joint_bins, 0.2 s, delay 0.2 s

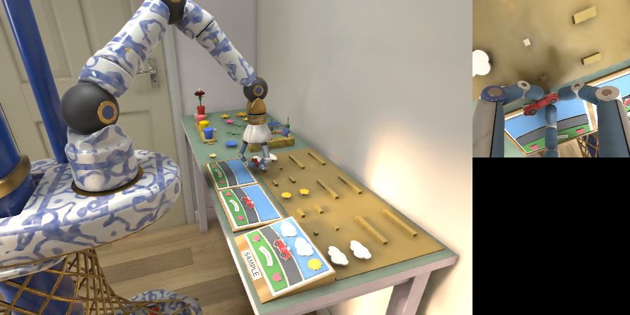R joints -46 48 -35 106 32 38 135, 490 120 24, 0 -11 -99, -78 -63 7, 24, tips 0 -21 133, 17 10 132, -17 10 132. Torso joints 528. Base. Camera 191 -660 470, 25 86 -44, 96 -29 -3

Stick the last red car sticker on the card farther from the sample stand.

121 122 128 141 129 121 130 43 128 128 128 128 128 128 128 128 128 128 128 128 128
